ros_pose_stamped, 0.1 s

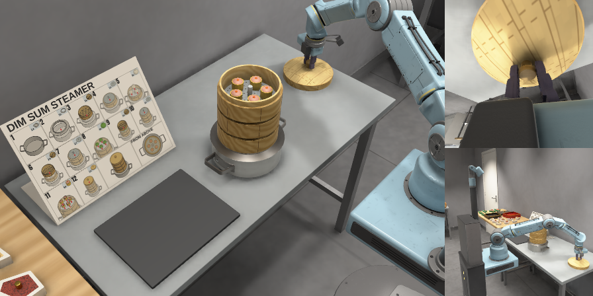R 667 -289 58, 0 0 -100, 94 -35 0, 25. Base. Camera -115 978 1085, 49 -51 -70, -72 -70 1
pose: {position: {x: 0.6672, y: -0.2887, z: 0.0579}, orientation: {x: -0.821, y: -0.571, z: -0.002, w: 0.001}}
gripper: {position: 0.0247}
base: {forward: 0.0000, left: 0.0000, turn_left: 0.000}

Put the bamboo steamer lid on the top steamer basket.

pose: {position: {x: 0.6672, y: -0.2888, z: 0.0634}, orientation: {x: -0.821, y: -0.571, z: -0.002, w: 0.001}}
gripper: {position: 0.0149}
base: {forward: 0.0000, left: 0.0002, turn_left: 0.000}
